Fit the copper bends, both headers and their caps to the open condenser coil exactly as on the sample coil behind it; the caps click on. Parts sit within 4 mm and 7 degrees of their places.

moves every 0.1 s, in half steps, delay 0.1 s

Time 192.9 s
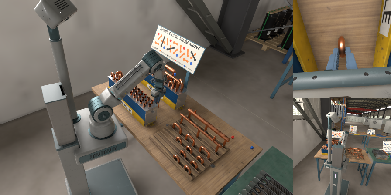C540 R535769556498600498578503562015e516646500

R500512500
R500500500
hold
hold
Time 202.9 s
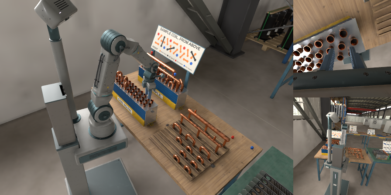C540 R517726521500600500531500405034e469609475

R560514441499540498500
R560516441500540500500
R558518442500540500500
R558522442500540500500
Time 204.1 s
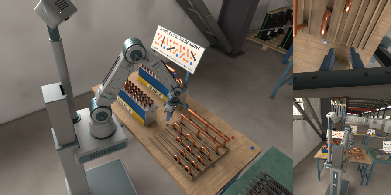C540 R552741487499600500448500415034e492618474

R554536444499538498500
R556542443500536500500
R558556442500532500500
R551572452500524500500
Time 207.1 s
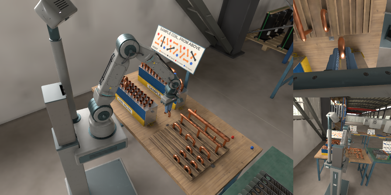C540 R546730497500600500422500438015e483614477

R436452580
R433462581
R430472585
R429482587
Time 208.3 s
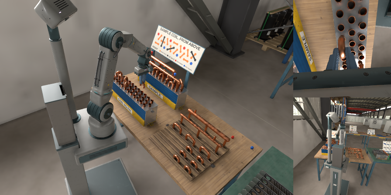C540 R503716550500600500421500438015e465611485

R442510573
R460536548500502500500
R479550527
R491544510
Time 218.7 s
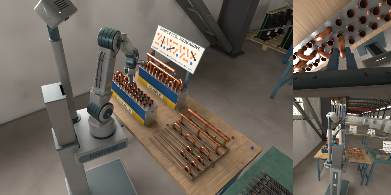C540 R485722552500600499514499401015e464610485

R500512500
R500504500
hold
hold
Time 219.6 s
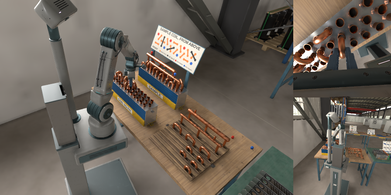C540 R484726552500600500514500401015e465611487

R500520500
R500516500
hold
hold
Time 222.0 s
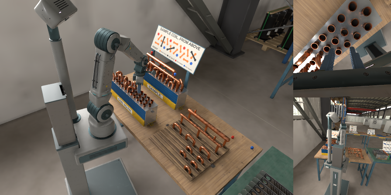C540 R502722531500600500497500400034e462608475

R572520410498526501500
R570522411497526499500
R570522411499526498500
R571524413500526500500
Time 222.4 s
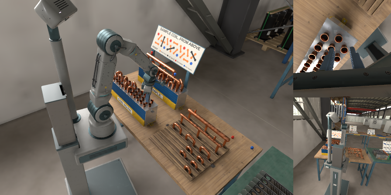C540 R517726512500600500478500402034e465608472

R571526413500528500500
R571530413499528498500
R569532413499526498500
R569534413500526500500
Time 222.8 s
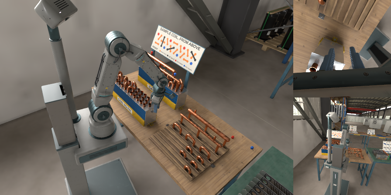C540 R531732494500600500460500408034e474610472

R569536413500526500500
R569534413497526499500
R569534413497526499500
R570534415499526498500
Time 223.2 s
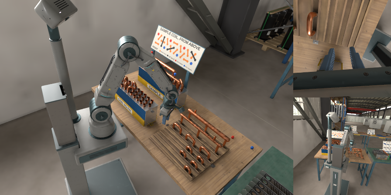C540 R546739476500600500444500417034e487615470

R569536413500526500500
R569536413500526500500
R570536415499526498500
R565546419499522498500
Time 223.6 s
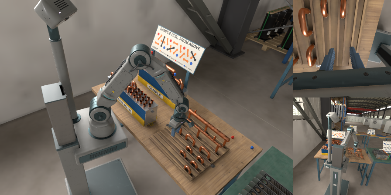C540 R560746458499600500430500429034e502622466

R558558427499516498500
R539570450
R520576476
R504562494
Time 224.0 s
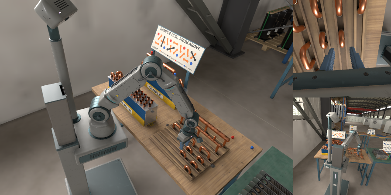C540 R572758444500600500422500438034e515633459

R500542500
R501520502
R501508502500502500500
hold
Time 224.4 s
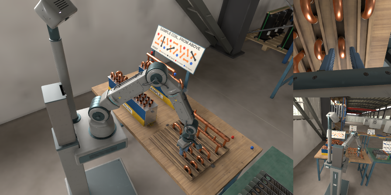C540 R572767443500600500422500438034e521639458

R498500501500500500500
R498500501500500500466
hold
R500498500500500500500
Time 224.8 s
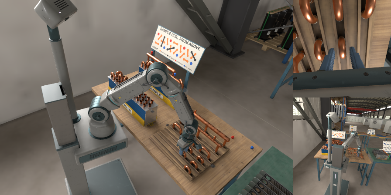C540 R572768443500600500421500438034e521639458

hold
hold
R500488500
R500470500
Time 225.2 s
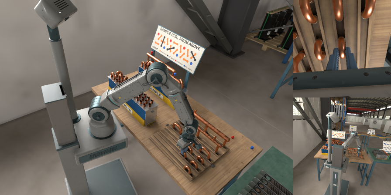C540 R572767443500600500421500438015e521639458

R493442509500496500500
R485420522500492500500
R470420541500482500500
R457438558500472500500
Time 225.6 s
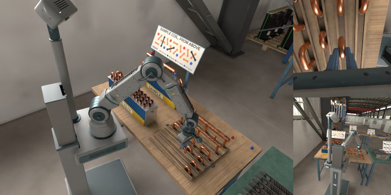C540 R570755446500600500424500435015e514632460

R452456566501464502500
R454464566501462502500
R455468563501460502500
R455470563500460500500
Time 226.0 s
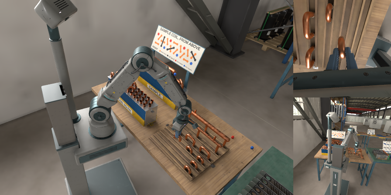C540 R561746459500600500442500418015e503623465

R457470562500460500500
R457470562500460500500
R457470562501460502500
R455468563501462502500
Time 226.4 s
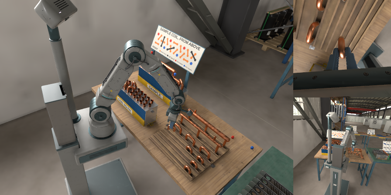C540 R552739472500600500468500405015e493617468

R455468563501462502500
R457470562500462500500
R457470562500460500500
R455470563500460500500
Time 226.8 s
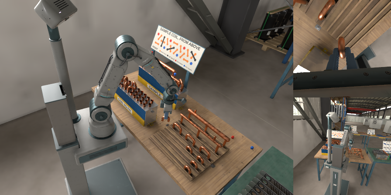C540 R543733485500600500495500400015e483613469

R456468560501460502500
R457468562501460502500
R457470562501462502500
R455474563500462500500
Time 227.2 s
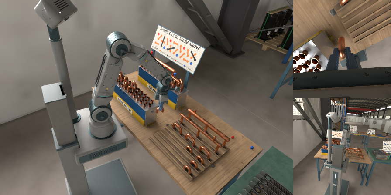C540 R534727498500600500523500403015e475610470

R454476566502462499500
R454478566502460499500
R454482566501460502500
R454484566501460502500
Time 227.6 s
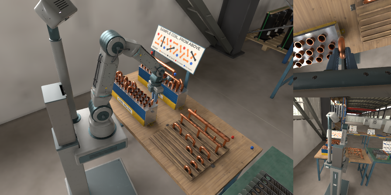C540 R524722511501600500549500413015e468609471

R455486567501462502500
R454486566500462500500
R454488566500460500500
R454488566500460500500
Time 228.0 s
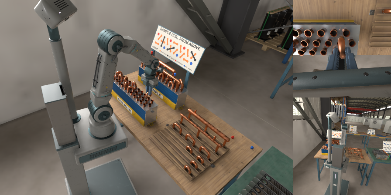C540 R515719524500600500571500430015e466608473

R453488568500460500500
R451488569501462502500
R450492572501466502500
R449496574500472500500
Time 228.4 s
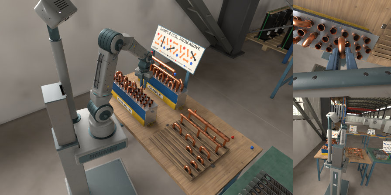C540 R505717538500600500588500452015e466609476

R457516562502480499500
R472542541e531514530
R487548516
R498536505500500500500
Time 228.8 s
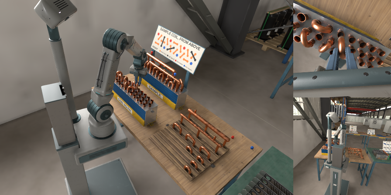C540 R497722550500600500593500463015e469611483

R498518501
hold
hold
hold
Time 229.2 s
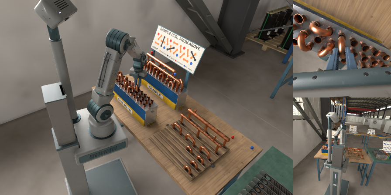C540 R497725550500600500593500463015e472612485

R501506497
R501514497
R501520497
R502522499
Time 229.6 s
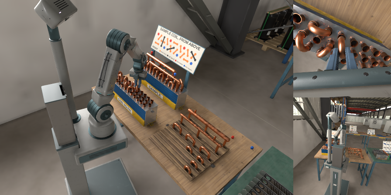C540 R497727550500600500593500463015e473613485

R502522499
R500518500
R500510500
hold
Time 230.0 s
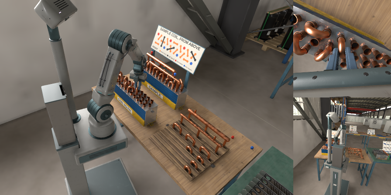C540 R497730549500600500593500463015e475614487

hold
R500500500
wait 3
R500500500500500500510
R500500500500500500509
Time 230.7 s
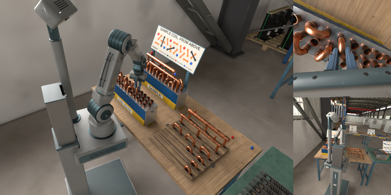C540 R497730549500600500593500463018e475614487

hold
hold
R500494500
R500482500
R505464496500502500500
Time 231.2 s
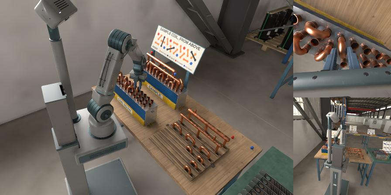C540 R497730550500600500593500463024e475613487

R512444486500504500500
R525442472500508500500
R541468449500518500500
R557498434500530500500
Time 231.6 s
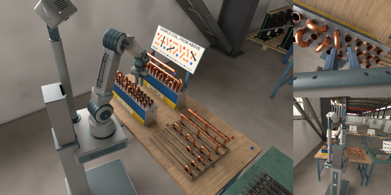C540 R501720546500600500591500459024e470611481

R560514433500538500500
R555516437500540500500
R552516438500540500500
R554516438500540500500
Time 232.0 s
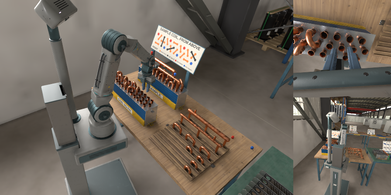C540 R512722532500600500577500437024e469610477

R554516438498540501500
R553518440498540501500
R553518440500540500500
R552518438499540498500
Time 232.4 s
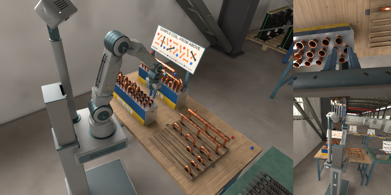C540 R523726520500600500556500417024e473610475

R552518438499540498500
R553518440500540500500
R553520440500540500500
R553522440500540500500
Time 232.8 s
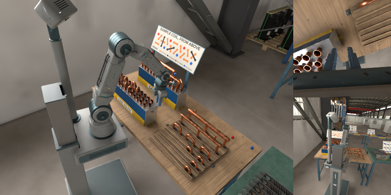C540 R534729507500600500531501405024e477611474

R553522440499538498500
R553524440499538498500
R551524441499540498500
R551526441500540500500
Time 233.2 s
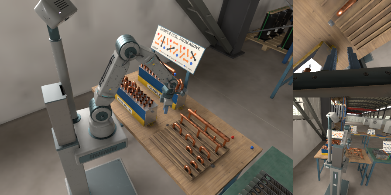C540 R545734495500600500503500400024e485614473

R553524442500540500500
R553524440500540500500
R551524441499540498500
R551526441497540499500
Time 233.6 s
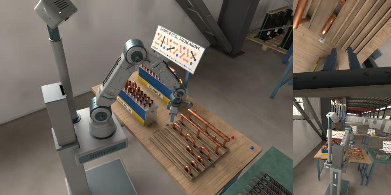C540 R556739483500600500475500403024e493618471

R551526441498540501500
R553526440500540500500
R553524440500540500500
R553524440499540498500
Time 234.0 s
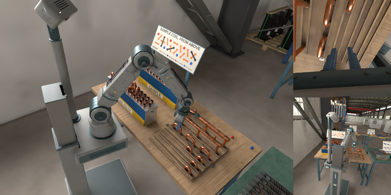C540 R566745470500600500448500414024e503623470

R553524442499540498500
R553532440499538498500
R555546437500532500500
R548564444500524500500
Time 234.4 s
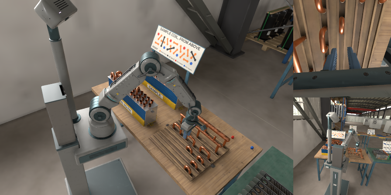C540 R577751458500600500427500432024e512631467

R530576463
R512572486499504498500
R503552497
R500530500
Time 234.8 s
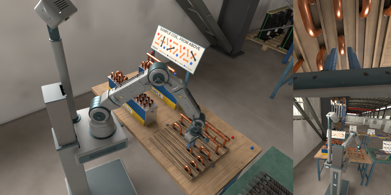C540 R583765452499600500421500438024e523642464

R500514500
hold
hold
hold
R498498501500500500476
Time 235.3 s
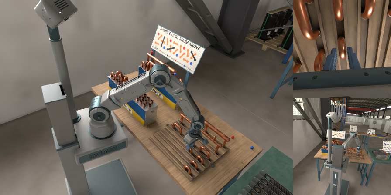C540 R583768452500600500422500438024e525644463

hold
hold
hold
R500494500
R500478500
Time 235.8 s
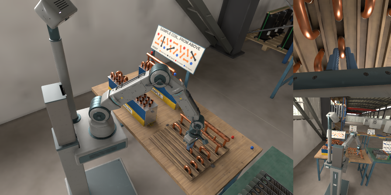C540 R583767452500600500422500438015e525644463

R497454503
R487426514500498500500
R470414531500492500500e442438508
R446424552500484500500
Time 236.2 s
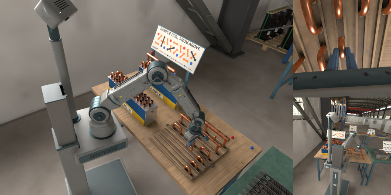C540 R582759453500600500422500438015e520638464

R429442568501476502500
R423452579501472502500
R422454577501470502500
R422454577500470500500
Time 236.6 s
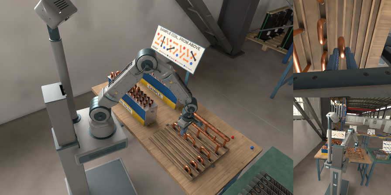C540 R569746466500600500432500427015e506626468

R422454577500470500500
R422454577501470502500
R421454575501470502500
R422456577501470502500
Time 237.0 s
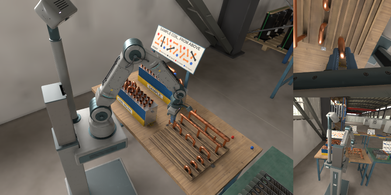C540 R553736481501600500449500414015e490616472

R422456577500470500500
R422456577501470502500
R422458577501470502500
R421464580501470502500
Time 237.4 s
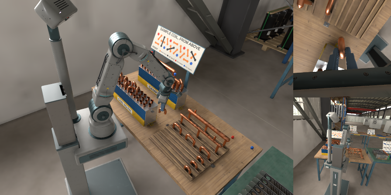C540 R537727497501600500469500405015e475611472

R419470581500468500500
R418474581500470500500
R418476581500470500500
R418480581501470502500
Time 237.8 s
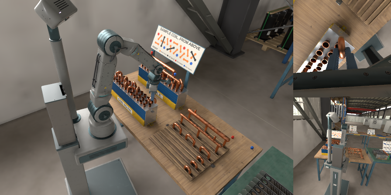C540 R520720514501600500490500400015e464608471

R419482581501472502500
R423486579501476502500
R434498568500482500500
R453526548
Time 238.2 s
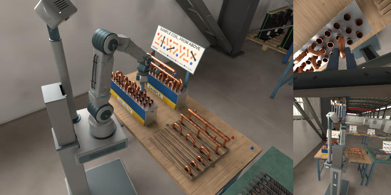C540 R504717530500600500510500400015e460608473

R473546527
R490544511501500502500
R497528503
R499514498
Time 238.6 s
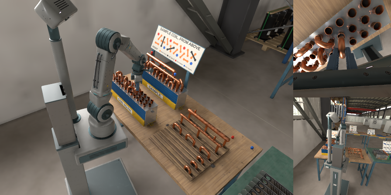C540 R497723537500600500514500401015e463609478

hold
R502500499
hold
hold
R500506500
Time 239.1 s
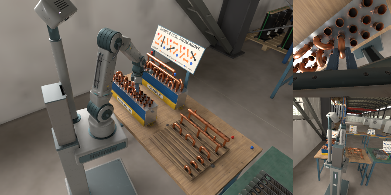C540 R497725537500600500514500401015e464609479

R500512500
R500520500
R500522500
R500522500
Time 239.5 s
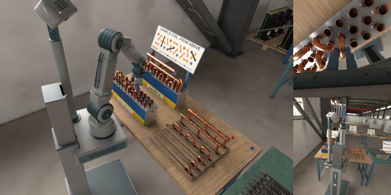C540 R497727537500600500514500401015e465610480

R500518500
R500510500
hold
hold
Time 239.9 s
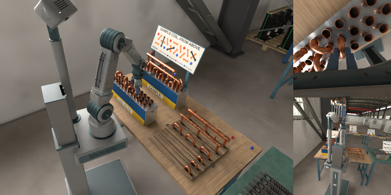C540 R497730537500600500514500401015e467610482

R500500500
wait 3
R500500500500500500510
R500500500500500500509
hold
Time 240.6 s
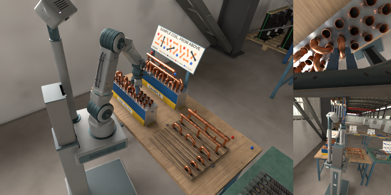C540 R497730537500600500514500401017e467610482

hold
R500494500
R500482500
R503464497
